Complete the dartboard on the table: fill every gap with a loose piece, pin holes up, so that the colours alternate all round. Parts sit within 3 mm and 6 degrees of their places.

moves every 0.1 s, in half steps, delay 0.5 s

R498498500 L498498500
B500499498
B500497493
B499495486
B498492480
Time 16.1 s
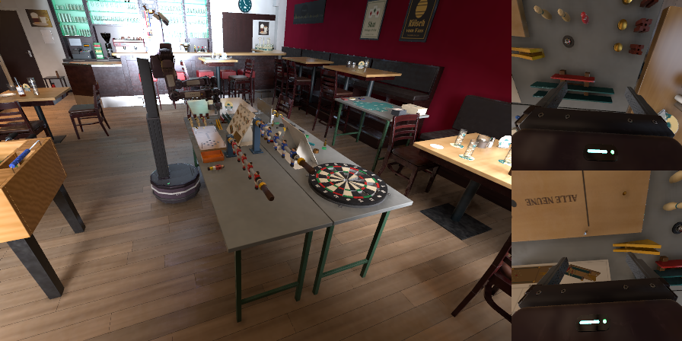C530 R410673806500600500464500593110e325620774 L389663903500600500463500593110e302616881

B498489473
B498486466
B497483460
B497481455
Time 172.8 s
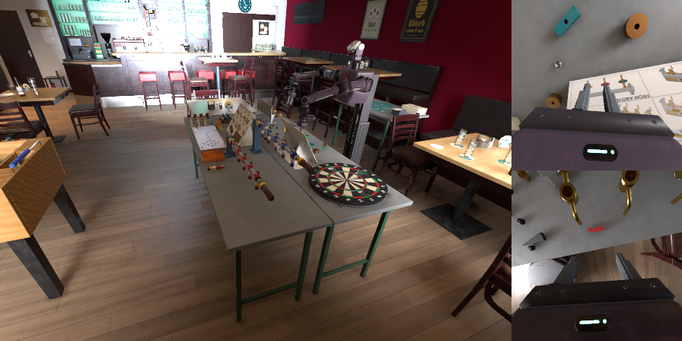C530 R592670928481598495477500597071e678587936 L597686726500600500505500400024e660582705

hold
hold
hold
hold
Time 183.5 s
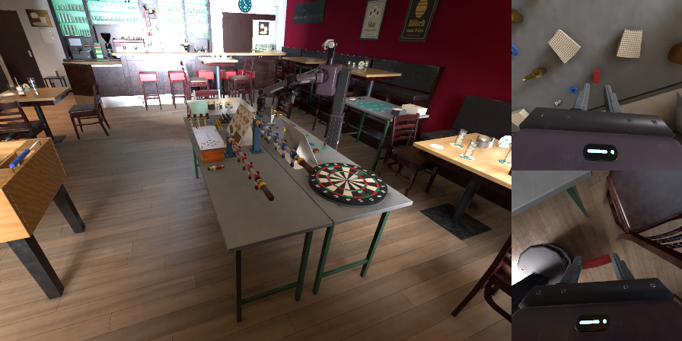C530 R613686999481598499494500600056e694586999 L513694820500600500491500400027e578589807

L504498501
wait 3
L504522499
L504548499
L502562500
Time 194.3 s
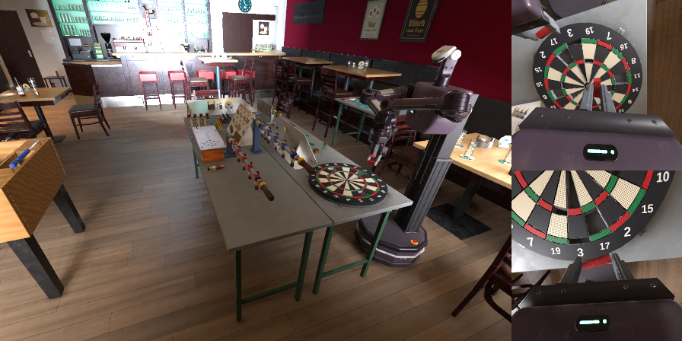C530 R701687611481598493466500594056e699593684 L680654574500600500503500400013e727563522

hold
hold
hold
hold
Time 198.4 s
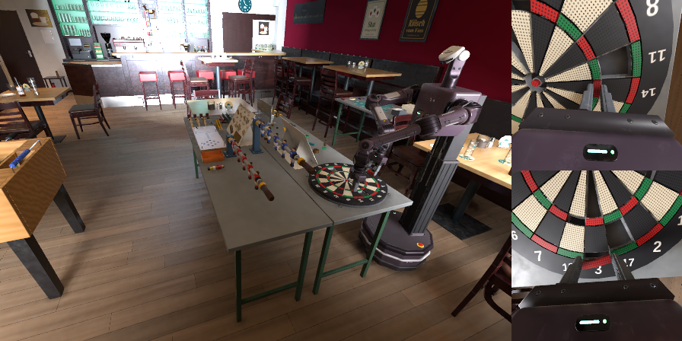C530 R696699600481598493465500594056e705599672 L653705555500600500505500400013e714594537

R502518502
R501518504
R502516502
R502518502
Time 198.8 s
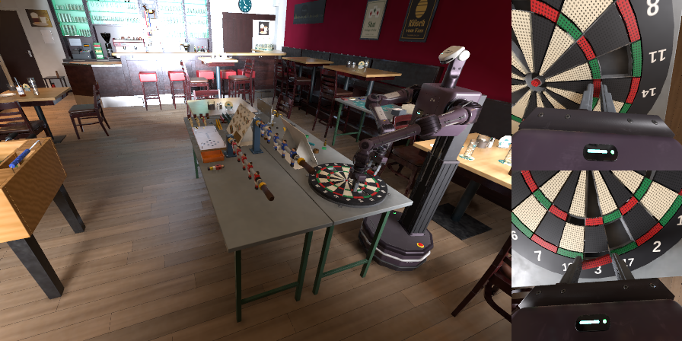C530 R696699600481598493465500594056e705599672 L653705555500600500505500400013e714594537

R502520502
hold
hold
R504506503500502500500
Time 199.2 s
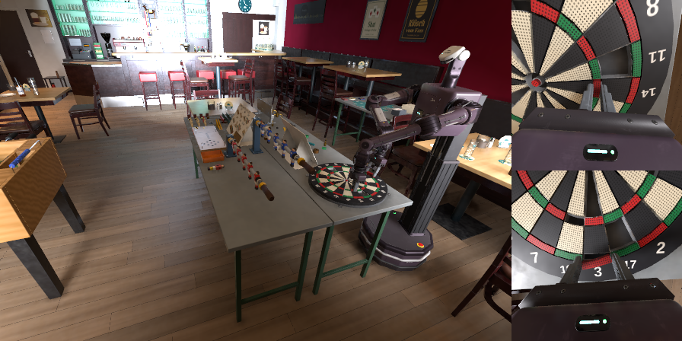C530 R695702600481598493465500593056e705601672 L653704555500600500505500400013e714594537

R504494503
R504484503
R504480503
hold
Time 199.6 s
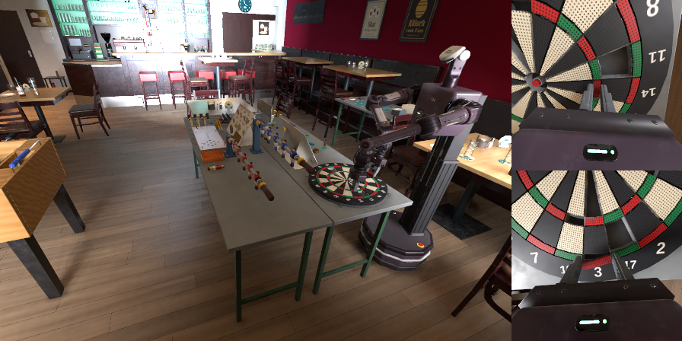C530 R695702600481598493464500593056e705601671 L653705555500600500505500400013e714594537

R502494502
hold
hold
L502498500500500500511
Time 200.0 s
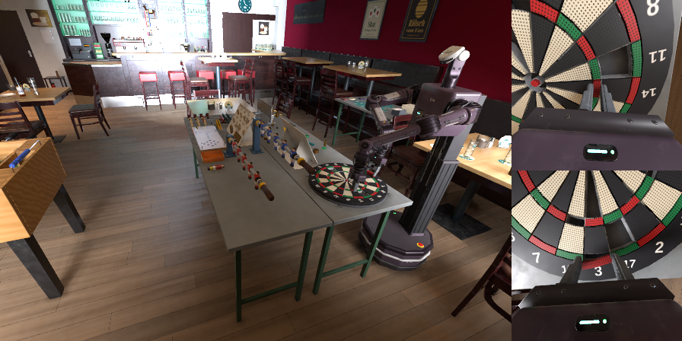C530 R696699600481598493465500594056e705600672 L653705555500600500505500400013e714594537

hold
L504498503
hold
hold
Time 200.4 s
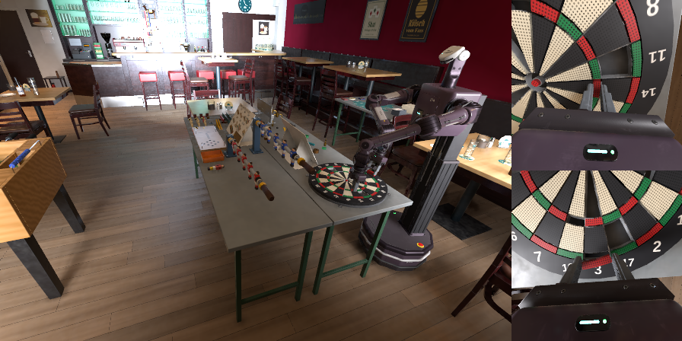C530 R695699600481598493465500594056e705600672 L653705555500600500505500400013e714594537

hold
hold
hold
R500500502500514500500 L506476501500502500503
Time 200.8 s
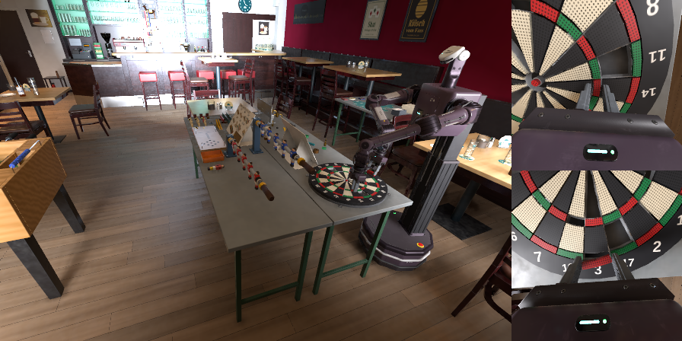C530 R695699600481598493465500594056e705600672 L653705555500600500505500400024e714594537

R495502503500526500500 L512452502500504500500
R495500503500524500500 L538428503500512502500
R498500502500518500500 L570418505500524500500e536436440
R502500500500510500500 L595436506500536500500e542442439
R504498503 L613464508500542500500e548464440
L620486509500544498500e552494441
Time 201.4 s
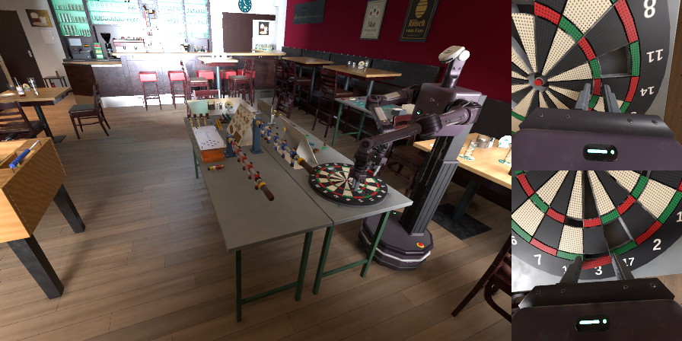C530 R694699601481598496477500597056e705601671 L655698555500600500502500400027e715590534

L619498509500544498500e556512442
L617500508500544500500e557524448
Re500496498 L611498507498542500500
L588498507500534500500
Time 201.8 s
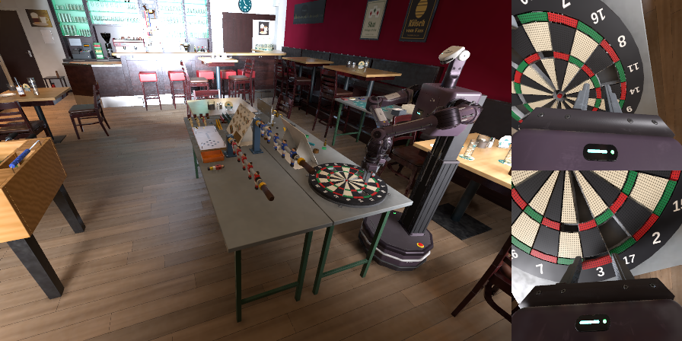C530 R694699601481598497483500599056e705602670 L676686556499600500475500403027e725578519

L560500508500522498500
L532500504500510498500
R500500502 L510500502
hold
